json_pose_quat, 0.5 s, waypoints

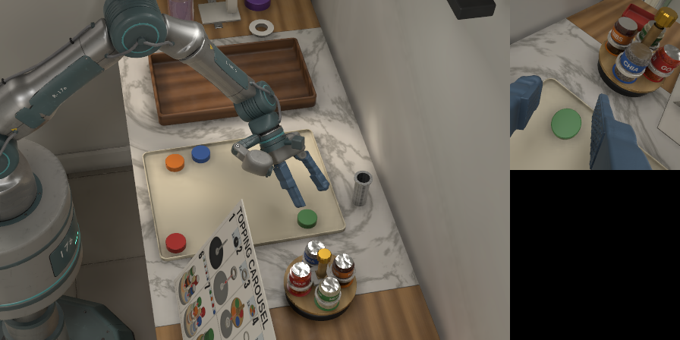R 669 182 101, 57 -48 -67, -64 -77 2, 58. Base. Camera 806 -996 1589, -13 63 -76, 97 23 3
{"arm": {"position": [0.669, 0.182, 0.101], "rotation": [0.145, 0.861, -0.305, 0.381], "gripper": 0.058}, "base": [0.000, 0.000, 0.000]}

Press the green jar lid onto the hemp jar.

{"arm": {"position": [0.668, 0.187, 0.066], "rotation": [0.143, 0.861, -0.305, 0.380], "gripper": 0.057}}
